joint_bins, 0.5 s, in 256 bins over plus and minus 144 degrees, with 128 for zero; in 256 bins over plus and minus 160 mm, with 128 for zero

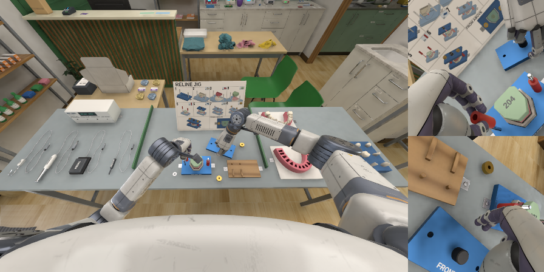R joints 55 32 -77 83 82 -71 -117, 527 -106 66, 44 11 -89, -83 41 -36, 96, tips 15 -10 124, 23 103 125, 6 104 125, -10 40 66, -21 40 59. L joints 8 20 -36 129 6 -91 28, 418 84 145, -3 1 -100, -97 25 3, 9, tips 15 -33 124, 23 -57 125, 6 -58 125, -10 -41 57, -21 -41 52. Torso joints 871. Base. Head 0 54. Camera 123 0 713, 58 0 -81, 0 -100 0

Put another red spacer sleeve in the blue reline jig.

128 128 128 128 128 128 128 255 128 128 128 128 128 128 128 128 128 128 128 128 128 128 128 128 129 130 127 130 130 127 0 128 128 128 128 128 128 128 128 128 128 127 127 128 127 127 128 128 128 128 128 128
